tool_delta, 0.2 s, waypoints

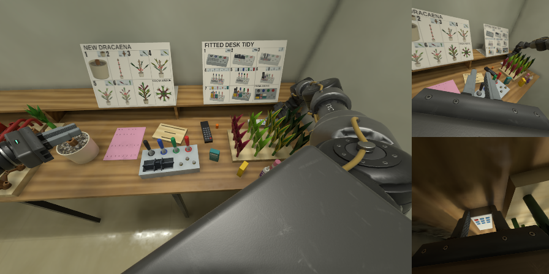R 377 640 615, -55 83 -3, 5 0 -100, 45. L -395 332 287, 60 21 77, 79 0 -61, 19. Base. Head -32 52. Camera 658, 0 79 62, 100 0 0

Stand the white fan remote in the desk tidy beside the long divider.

R502500496500500500490 L500500500 B500500500
